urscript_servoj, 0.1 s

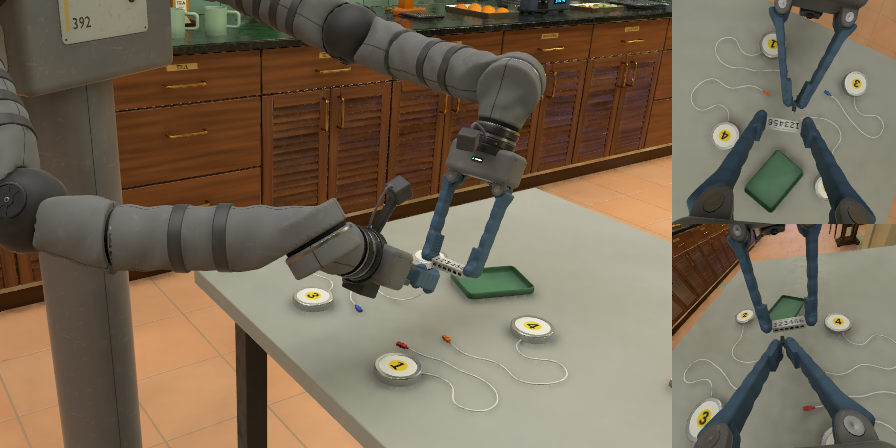R joints 41 17 -39 67 106 -69 134, 650 7 70, 20 84 -50, 97 -24 -1, 4. L joints 69 9 -62 39 -129 101 -111, 674 51 89, -10 -40 -91, -97 24 0, 54. Camera 979 -865 534, -44 81 -39, 87 48 3
servoj([0.7111, 0.3013, -0.6778, 1.1669, 1.8582, -1.1993, 2.3458]) # right
rq_move(246) # right
servoj([1.2124, 0.1516, -1.0859, 0.6770, -2.2485, 1.7686, -1.9455]) # left
rq_move(144) # left

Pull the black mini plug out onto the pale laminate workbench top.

servoj([0.7643, 0.3138, -0.7650, 1.2130, 1.7600, -1.2241, 2.5146]) # right
rq_move(255) # right
servoj([1.1958, 0.2042, -1.0636, 0.7239, -2.2526, 1.7472, -1.8654]) # left
rq_move(164) # left
